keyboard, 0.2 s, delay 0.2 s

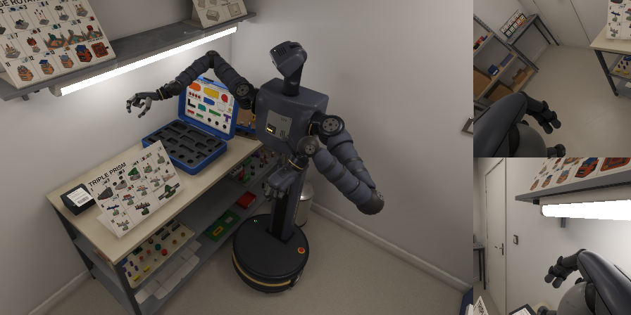R -457 739 1207, -45 67 -60, -87 -47 13, 34, tips 15 22 124, 24 71 125, 7 71 125, -10 40 66, -22 39 59. L 159 805 758, 0 100 0, 86 -1 51, 21, tips 15 -29 125, 24 -65 125, 7 -65 125, -10 -41 66, -21 -39 60. Base. Camera 1192, 1 64 77, 100 -2 0

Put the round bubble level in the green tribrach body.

R> x1 B 0 0 -1.5
